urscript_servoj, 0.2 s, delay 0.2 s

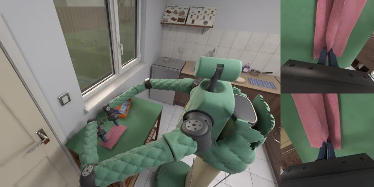R joints 72 18 -94 79 100 -90 -31, 731 48 825, -48 1 -88, 88 4 -48, 5. L joints 69 43 -90 89 95 -96 -42, 725 252 826, -48 1 -88, -88 -4 48, 9. Torso joints 751. Base. Camera 178 721 1824, 34 -74 -58, -90 -43 2
servoj([1.2502, 0.3123, -1.6353, 1.3755, 1.7374, -1.5784, -0.5478]) # right
rq_move(244) # right
servoj([1.2054, 0.7434, -1.5677, 1.5491, 1.6514, -1.6710, -0.7248]) # left
rq_move(234) # left
set_torso([0.751])
set_base([0.000, 0.000, 0.0000])

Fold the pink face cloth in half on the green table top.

servoj([1.2493, 0.3083, -1.6355, 1.3664, 1.7389, -1.5814, -0.5519]) # right
rq_move(149) # right
servoj([1.2041, 0.7402, -1.5679, 1.5429, 1.6490, -1.6704, -0.7273]) # left
rq_move(149) # left
set_base([0.000, 0.000, 0.0003])
